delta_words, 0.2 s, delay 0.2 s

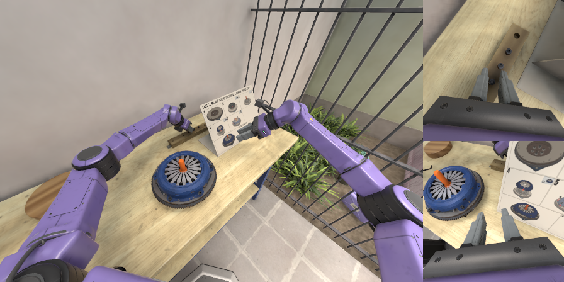R 126 398 468, -74 64 19, 24 0 97, 32. L -135 522 666, 28 82 50, 87 0 -48, 23. Base. Camera 1426, 0 68 73, 100 0 0

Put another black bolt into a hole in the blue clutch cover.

R right 0 L left 1 down 4 tipaway 0 close 23 B500500500
